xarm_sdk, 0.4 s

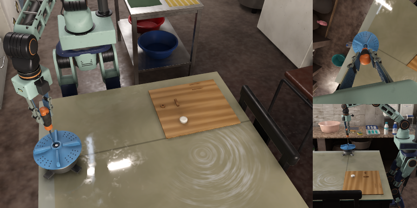R 630 -166 284, -3 -4 -100, -70 71 0, 31. Base. Camera 1370 12 1009, -68 20 -71, 26 96 2
arm.set_servo_cartesian([630.2, -166.0, 283.8, -179.8, -2.8, -135.4])
arm.set_gripper_position(189)
base.move(0.0, 0.0, 0.0)

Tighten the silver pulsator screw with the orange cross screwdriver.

arm.set_servo_cartesian([630.1, -165.7, 289.6, -180.3, -3.0, -98.6])
arm.set_gripper_position(0)
base.move(0.0, -0.1, 0.0)
